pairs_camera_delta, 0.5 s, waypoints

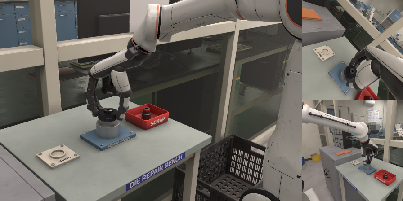R -120 31 909, -4 93 38, -90 -20 39, 51, tips 21 31 177, 34 103 178, 9 102 178, -14 57 93, -30 56 84. Camera 453, 4 -93 -37

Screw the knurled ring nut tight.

position x=+0 y=+0 z=+0 rotation rx=-0.4 ry=+7.6 rz=+3.1 grip=-17 thumb thumb_x=+4 thumb_y=+41 thumb_z=-12 index index_x=-2 index_y=-22 index_z=-5 middle middle_x=-1 middle_y=-20 middle_z=-7 ring ring_x=+0 ring_y=+1 ring_z=-8 little little_x=+1 little_y=+2 little_z=-7
